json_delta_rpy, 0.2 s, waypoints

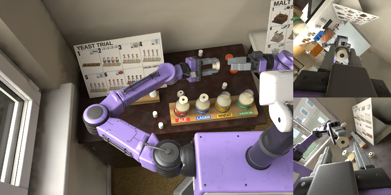R 490 -25 279, 0 100 0, 82 0 -57, 56. L 490 47 274, 28 -94 -20, 57 0 82, 36. Base. Camera -134 226 1193, 46 10 -88, 1 -99 -11

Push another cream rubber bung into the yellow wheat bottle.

{"right": {"position": {"x": 0.7, "y": 8.6, "z": -1.1}}, "left": {"position": {"x": 0.3, "y": -0.1, "z": -0.2}, "grip": 0.28}}
